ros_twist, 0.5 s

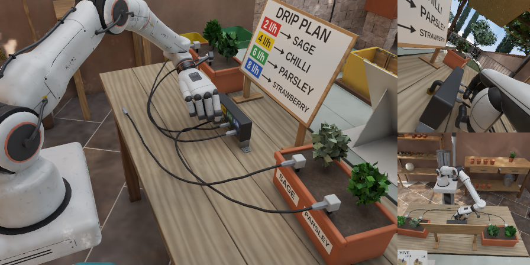R 601 255 40, 9 -34 -94, -1 -94 34, 6, tips 24 47 154, 25 87 157, 9 61 104, -14 59 91, -30 56 83. Base. Camera 210 -583 683, 30 75 -59, 93 -38 0

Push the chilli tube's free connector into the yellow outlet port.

twist: {linear: {x: -0.006, y: -0.001, z: 0.000}, angular: {x: -0.04, y: -0.01, z: 0.02}}
gripper: {position: 0.005}
thumb: {thumb_x: 0.000, thumb_y: 0.004, thumb_z: 0.000}
index: {index_x: 0.000, index_y: -0.005, index_z: 0.001}
middle: {middle_x: 0.000, middle_y: 0.000, middle_z: 0.000}
ring: {ring_x: 0.000, ring_y: -0.003, ring_z: 0.001}
little: {little_x: 0.000, little_y: 0.000, little_z: 0.000}
cmd_vel: {linear: {x: 0.000, y: 0.000}, angular: {z: 0.000}}
